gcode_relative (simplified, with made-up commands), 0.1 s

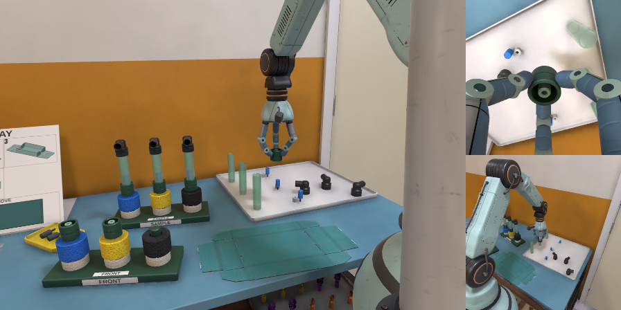R 476 -94 175, 0 -1 -100, 92 39 -1, 29, tips 0 -21 146, 19 12 146, -21 12 147. Base. Camera -154 449 406, 82 -50 -28, -53 -85 -3

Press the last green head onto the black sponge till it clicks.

G91 G1 X-5.0 Y23.4 Z1.6 A0.0 B0.1 C0.4 S14.2
